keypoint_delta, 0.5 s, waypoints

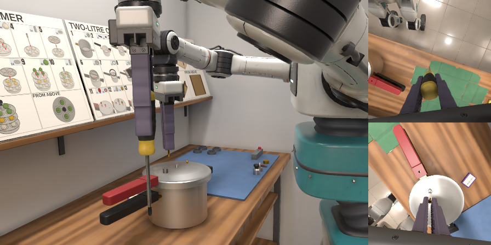R -46 194 824, 1 100 1, -34 0 94, 8. L -62 84 491, 0 100 0, 0 0 -100, 29. Base. Camera 412, 0 16 99, 100 3 0

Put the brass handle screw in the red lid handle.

R469521451499499507497499489 L500499500500501529500501472 B500500500
